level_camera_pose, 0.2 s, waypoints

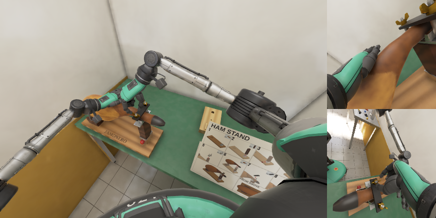R -121 395 349, -1 100 0, -91 -1 -41, 12, tips 15 28 125, 15 65 125, 6 44 74, -10 40 66, -21 39 60. L -227 507 476, 31 89 35, -57 46 -68, 28, tips 51 -106 74, 27 -144 97, 4 -153 102, -18 -145 98, -40 -123 86. Base. Head -16 48. Camera 725, 0 74 67, 100 0 0
R470599337499600500409499459012t500500500i500500500m500500500r500500500l500500500 L443627369531589535443546432028t500500500i500500500m500500500r500500500l500500500 B500500500 E500500

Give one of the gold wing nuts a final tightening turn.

R470599338499600500409500459012 L443631369530589535442546433028t501501501i500501500m500500501r501500500
